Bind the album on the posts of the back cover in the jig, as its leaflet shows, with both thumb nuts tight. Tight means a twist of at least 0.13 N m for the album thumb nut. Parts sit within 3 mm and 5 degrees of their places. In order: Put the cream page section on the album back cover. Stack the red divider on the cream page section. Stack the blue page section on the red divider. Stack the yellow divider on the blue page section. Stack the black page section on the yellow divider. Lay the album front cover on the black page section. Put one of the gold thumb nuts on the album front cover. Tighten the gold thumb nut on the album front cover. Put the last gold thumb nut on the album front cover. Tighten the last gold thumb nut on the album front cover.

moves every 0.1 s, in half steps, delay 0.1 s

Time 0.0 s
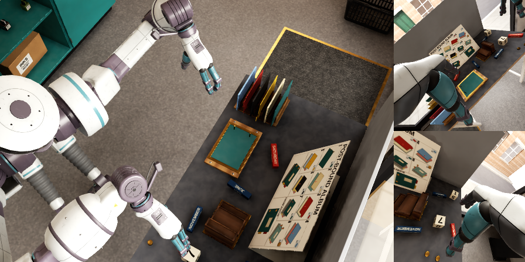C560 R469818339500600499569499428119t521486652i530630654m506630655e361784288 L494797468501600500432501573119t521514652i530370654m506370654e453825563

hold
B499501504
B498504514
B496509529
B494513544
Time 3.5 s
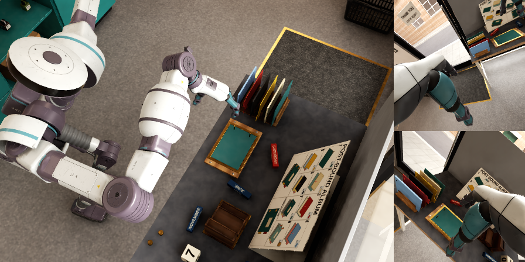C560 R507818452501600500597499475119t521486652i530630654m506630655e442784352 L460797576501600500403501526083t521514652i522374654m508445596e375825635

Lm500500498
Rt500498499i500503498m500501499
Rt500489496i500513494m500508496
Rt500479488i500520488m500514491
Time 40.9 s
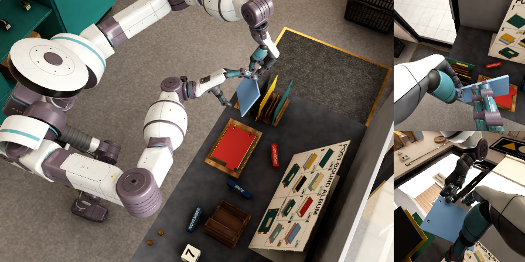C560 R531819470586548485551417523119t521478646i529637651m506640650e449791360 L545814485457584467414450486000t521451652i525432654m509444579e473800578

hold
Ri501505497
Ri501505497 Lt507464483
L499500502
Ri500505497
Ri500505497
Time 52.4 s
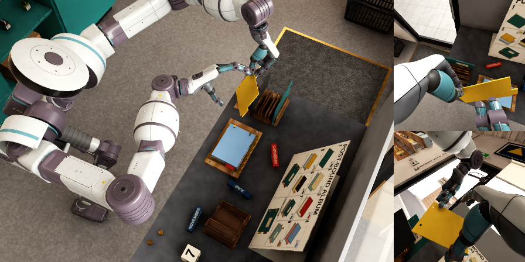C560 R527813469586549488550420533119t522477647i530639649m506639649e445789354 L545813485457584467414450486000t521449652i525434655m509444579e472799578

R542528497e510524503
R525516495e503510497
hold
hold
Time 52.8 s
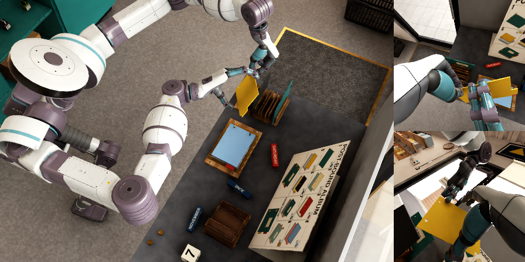C560 R533817469586549488550420533119t522477647i530639649m506639649e446791355 L545813485457584467414450486000t521449652i525434655m509444579e472799578

hold
R508508499500504497500t500503501i500496502m500498501
R520514499497506495500t500506503i500493504m500495503
R517514499497506497500
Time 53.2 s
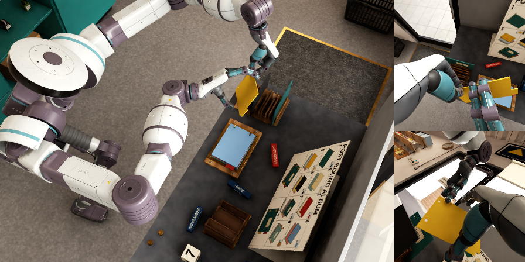C560 R534818468587547486549419533119t522479648i530636651m506637651e447793356 L545813485457584467414451486000t521449652i525434655m509444579e472799578

Ri500493503m500495503
Rt500503502i500494503m500495503
R497498500i500495502m500495502 Lt508465482
Rt500503502m500495501
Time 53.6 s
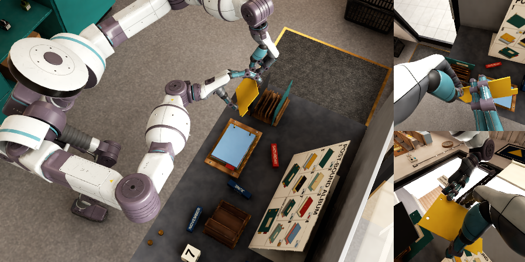C560 R535819468587547484549419532119t521484651i530628654m506631654e448793357 L545813485457584467414451486000t521449652i525434655m509444579e472799578

Rt500505502i500496500m500495500
Rt500506502i500496500m500495500
Rt500506502i500496500m500495500
R500500500t500505501i500495500m500495500
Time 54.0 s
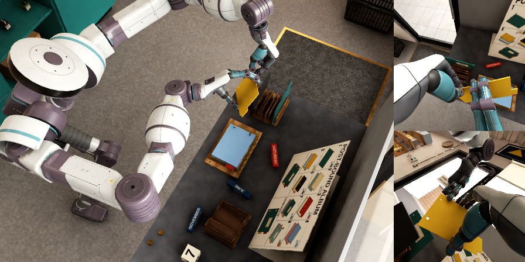C560 R535819468587547484550419532114t521489653i530623655m506624654e448793357 L545813485457584467414450486000t521449652i525434655m509444579e472799578

Rt501500500i500499500m500495500 L500500500
Rt500501500m500499500
Rt500507502i500497501m500499500
Rt499512503i500493502m500498501
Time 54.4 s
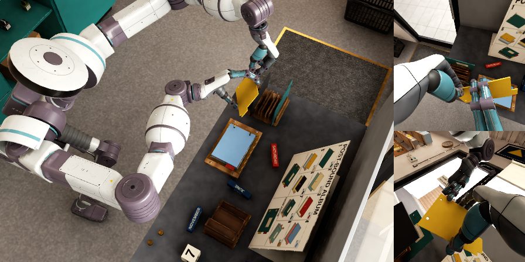C560 R535819468587547484550419532112t522490653i530622654m506622654e448793357 L545813485457584467414451486000t521449652i525434655m509444579e472799578

Rt500514503i500491501m500496500
Ri500491501
hold
Lt506473488i505528487
Lt502491497i501510497
R502498501 L500498500t500501500i500500499
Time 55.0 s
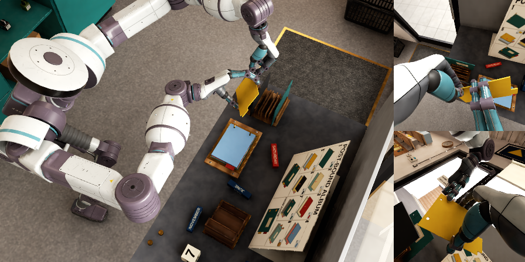C560 R535819468587547484550419532110t521491653i530621654m506622654e448793357 L545813485457584467414451486000t521449652i525433655m509444579e472799578

R502496501 L502498501i500500499
L502498501i500499500e501504498
R502498501 L502498501t501500500e501504498
R502498501 Lt501502500i500498500e500502500
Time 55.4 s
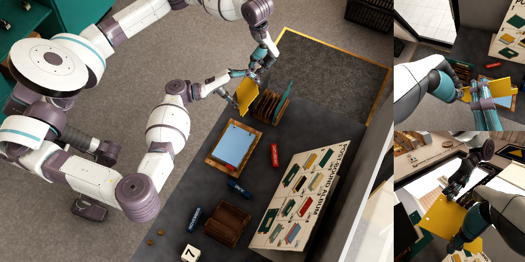C560 R535819468587547484550420532110t521491653i530621654m506622654e448794357 L545813485457584467414450486000t520451653i525431655m509444579e472800578

R502494501 L502496501t501507500i500494499m500502503
L502494501t501509500i499492499m500500505
L508482507t500506500i499495500m500501510
R500504497 L516470512i499499501
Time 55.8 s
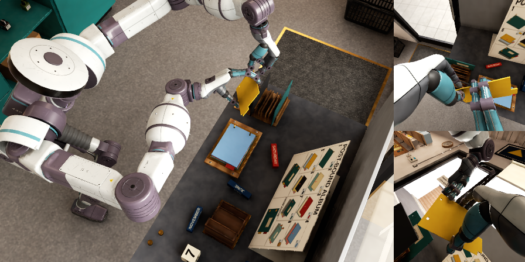C560 R536818469587547484550419532110t521491653i530621654m506622654e448793357 L546811486457584467414450486004t521459653i524424654m509445584e473798577

R497510492503504505500e500502500 L527470521502506494500m500499505
R495516485508508512500e500502500 L532480527505514485500m500500503
R493522481513514519500e500504497 L529502528508520478500m500500503e498508509
R492528475515518523500e503510500 L523522525509522474500e493518520
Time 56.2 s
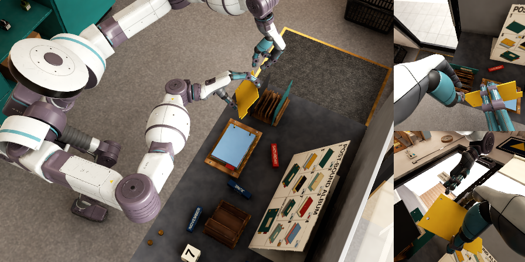C560 R535821466582554483557422525110t521491653i530621654m506622654e448794357 L552807491462588473409458492004t521459653i524425655m509445591e472797577

R492534472516520527500e504518498 L519540521511524475500m500500502
R495530469518520528500e503516497 L519538521509524474500
R493532468518520528500e501514496 L520538520509524474500
R493528468516522527500e503512500 L519534521509524474500
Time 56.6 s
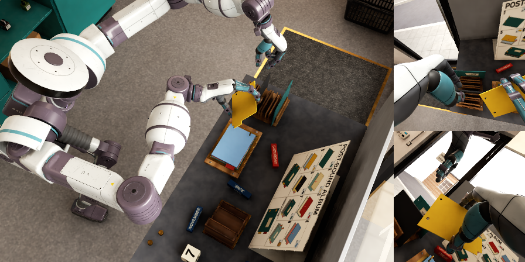C560 R533828459567571480574433507110t521491653i530621654m506622654e448797356 L557815496475596486403476506004t521460653i524425655m509445593e470801582

R492532469516522530500e504520498 L517538523509524474500
R494532471516520530500e503520497 L519538524509524474500
R494532471518520528500e501516496 L519540524509524474500
R493530468516520527500 L516544521508522475500
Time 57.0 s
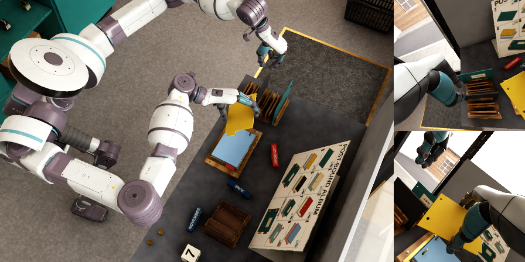C560 R531836453548586481586450488110t521491653i530621654m506622654e449801355 L561823502492600497403493523004t521460653i524425655m509445593e466806589

R493532468516520527500 L513558516507518482500
R496532468516522527500 L509566511505512488500
R497532466518522528500 L505568504502506494500
R496534465518520528500e498524490 L503554503
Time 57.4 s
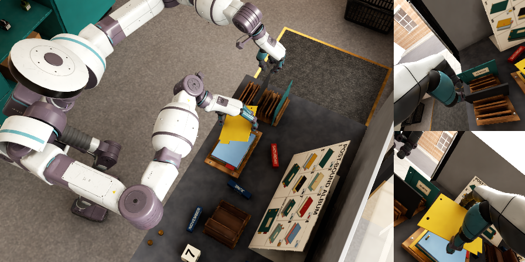C560 R529843446527595487591470470110t521491653i530621654m506622654e449807353 L564836504501600501405501532004t521460653i524425655m509445593e462812594

R493532465518520528500e496522489 L500530500
R495534466516520527500e496524489
R496544470515518526500e498532490
R497554476511514520500e498536490
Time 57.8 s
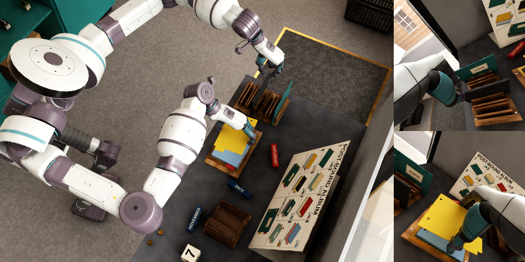C560 R527851440507600497589492455110t521491653i530621654m506622654e448812351 L564839504502600501405501532004t521460653i524425655m509445593e462813595

R497556485507508514500e500534494
R500548494502504504500e500524497
R500528500
R499510502
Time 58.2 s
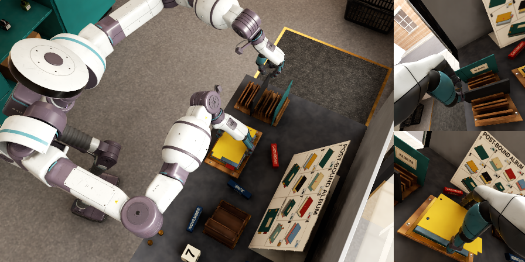C560 R526861438501600499587499451110t521491653i530621654m506622654e448818350 L564840504502600501405501532004t521460653i524425655m509445593e462813595

hold
hold
R501506498 L500508500
R500512500499500502500 L500518500
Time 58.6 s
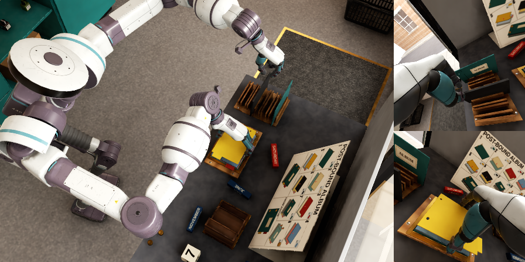C560 R526861438501600499587498451110t521491653i530621654m506622654e448818350 L564840504502600501405501532004t521460653i524425655m509445593e462813595

R500516500 L500522500
R502516501 L501522498498500499500e502516501
R500516500e498506499 L501520498e502514504
R500518500 L500518500
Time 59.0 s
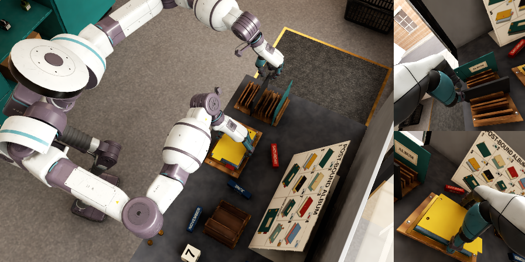C560 R526865438500600499587499451110t521491653i530621654m506622654e449821350 L564845504502600501405501532004t521460653i524425655m509445593e461816596

R502514501 L500510500
R497526500 L497518500
R500514500
L501504498
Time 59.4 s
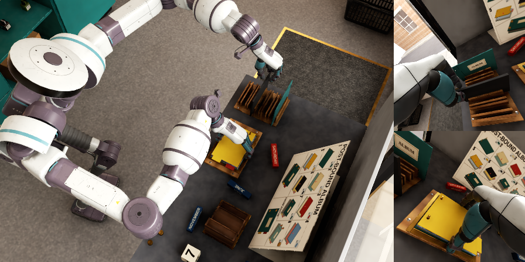C560 R526868438501600499587499451110t521491653i530621654m506622654e448822350 L564847504502600500405502532004t521460653i524425655m509445593e461816596

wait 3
L500500500
Rt500506501i500496501m500498500 Lt500498501i500504500
R500500500t500501500i500500501m500500501 Lt500497501i500506500
R500498500t500499500i500501500m500501500 Lt500496500i501506500
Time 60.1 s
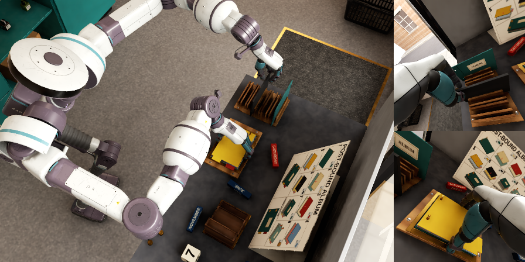C560 R526868438501600499587499451111t521491653i530622654m506622654e448822350 L564847504502600500405502532002t521459653i524427655m509445593e461816596

Lt500494500i501506500
R500498500t500499500i500501500m500501500 Lt500495500i501505500
R500496500m500502500 Lt500499499i500503499
Rt500496499i500505500m500505500 Lt502486495i503516494m500500498
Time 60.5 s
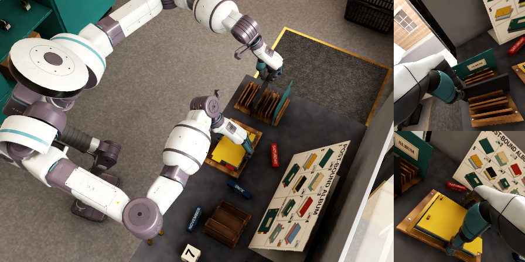C560 R526868438501600499587499451114t521489653i530624655m506624654e448822350 L564847504502600500405502532000t521455654i525432656m509445593e461816596

R500496500t500492497i500509498m500509499 Lt504472488i506529486m500501496
R500486500t500490495i500511496m500511497 L500490500t506459481i507534480
R500466500t500490494i500510494m500511495 L500468500m500500496
R497440503498496496500t500495496e500466503 L500442500i508536480m500500496
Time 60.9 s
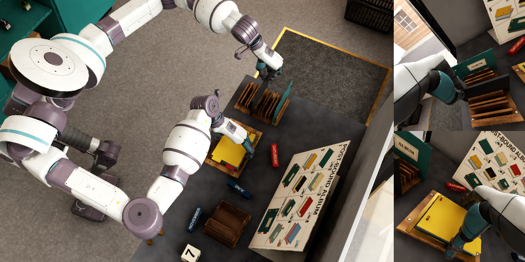C560 R526866438501600499587499451119t521479649i530634652m506634652e448820350 L564846504502600500405502532000t521454653i525435655m509446589e461815596

R491416511494492489500t500499499e497448500 L497424500i508538480m500500496
R484408518490486481500e496444502 L497412500m500500496e512474486
R482420524487482475500t500501499e493450496 L499398502e514468480
R479432527485480471500e493456499 L498392499500498503500m500500496e515460473
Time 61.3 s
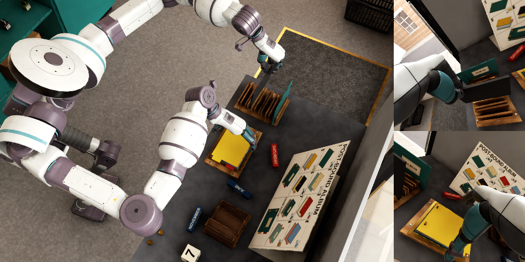C560 R525849441511599494590488458119t522477647i530639648m506639649e447810350 L564830504502600500405502531000t520452652i525434655m509446584e463809593

R479436527484480470500e493454499 L495388493498496506500e519454469
R478434526484480470500 L488412487497490513500
R478434526484480470500 L480452477493482520500m500499498
R479434527485480471500 L475488473492476525500
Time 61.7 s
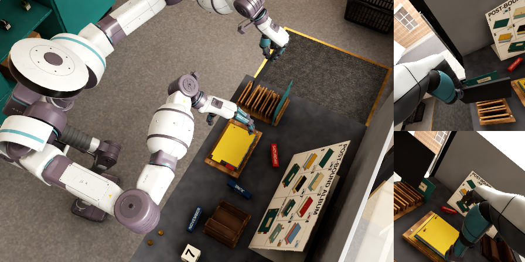C560 R521835446533593486590464474119t522477646i530639648m506640649e446801350 L562810502496600498404497527000t520452652i525434655m509446580e466801587

R481436526485480471500e487458497 L474504472491474526500
R481436526484480470500e485456495 L472508471491474526500
R478436526484480470500e485460495 L471510470489474528500
R478436526485480471500e484462494 L472508471489476528500
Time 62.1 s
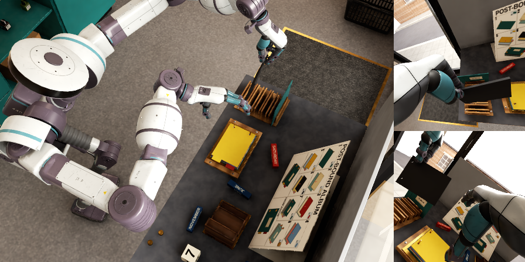C560 R518821451555582482582443492119t522477646i530639648m506640649e443792349 L555811496479597488402480509000t520452652i525434655m509445579e469799583

R481436526485480471500e484466494 L472510471489476528500
R488446529484480470500e488474495 L472510471489474528500
R496460536485480469500e496484502 L471508472491474526500
R513490546485480471500e510500516 L474508478492478525500
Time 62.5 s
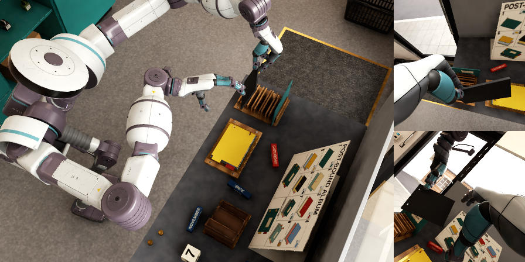C560 R515808457573566483568427510119t522477646i530639648m506640649e441786349 L549812489464590475408462494000t520452652i525434655m509445579e471799579

R536526560485480471500e526520531 L482506482493484520500
R554548560488484477500e535534536 L489504488495490512500
R561554542492488485500e531540529 L497504495498496506500t508463483m500499500
R558546518497494492500e521536518
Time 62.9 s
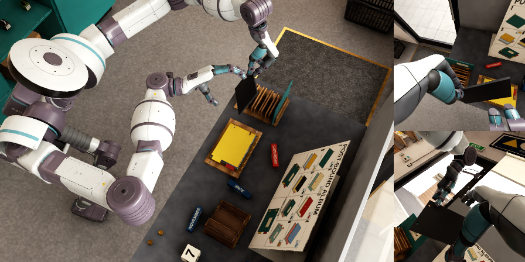C560 R523812468585550487552418525119t521477646i530639648m506640649e447791356 L545813485457584467414451486000t520452652i525434655m509445579e472799578

R548534502e512528505
R534522495501498498500e504516498 L498496499500500500500
Re500508494
R504502498
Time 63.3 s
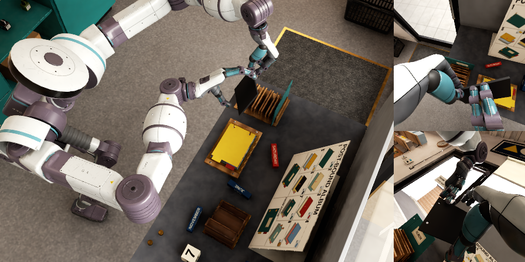C560 R532818469587548488549417527119t521477646i530639648m506640649e448795356 L545813485457584467414450486000t520452652i525434655m509444579e472799578

hold
hold
R506502500497500500500t500502502i500498502m500496502
R511504496493500502500t500504503i500496503m500495503
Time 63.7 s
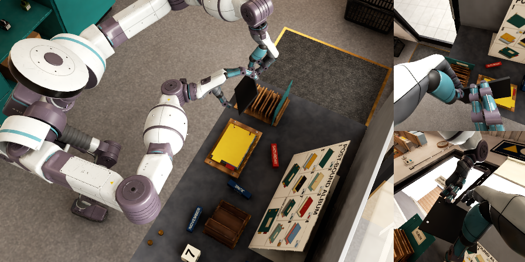C560 R532818469587548488549417527119t521477646i530639648m506639649e448795356 L545813485457584467414450486000t520452652i525434655m509444579e472800578

R514504496492498503500i500495503m500495503
R514502496493498502500t500505503i500494504m500495503
Rt500504502i500494503m500495502
R503500500t500505503i500494503m500495502
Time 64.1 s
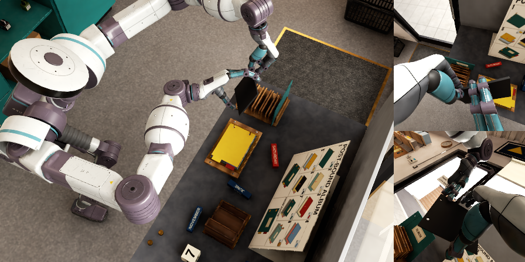C560 R535819469586548486550419532119t521482650i530633652m506633653e448794356 L545813485457584467414450486000t520452652i525434655m509444579e472800578

R500500500500500500500t500506502i500495502m500495501 Lt509464483i508539479
Ri500496501
Rt500504501i500497501m500495500
Ri500495500m500495500
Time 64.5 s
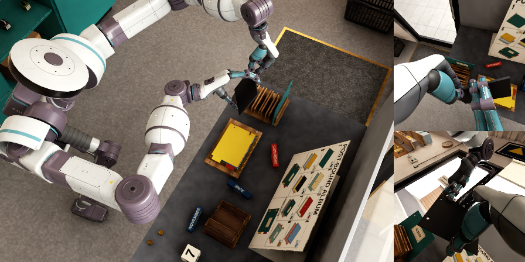C560 R535819468586548486550419532118t521488652i530626655m506627655e448794356 L545813485457584467414450486000t521452652i525434655m509444579e472800578

Rt500503501i500495500m500495500
Rm500495500
Ri500502500m500499500
Rt500507502i500497501
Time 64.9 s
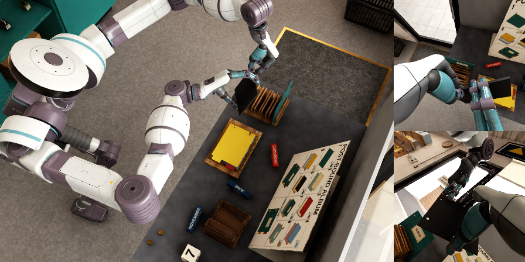C560 R535819468586548486550419532113t521489653i530624655m506623654e448794356 L545813485457584467414450486000t521452652i525434655m509444579e472800578

Rt500512502i500494501m500498500
Rt500514503i500491502m500495501
Rm500495500
hold
Lt507472489i506530486
R502498501 Lt502490497i501511496
L502498501t500501500i500499500
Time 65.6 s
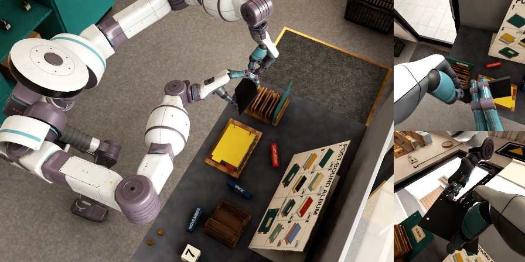C560 R535819468586548486550419532111t521491653i530622655m506622654e448794356 L545813485457584467414450486000t520453653i525434655m509444579e472800578

R502496501
L502498501
Lt501500500i500500499
R502498501 L500498500t501502499i500498499
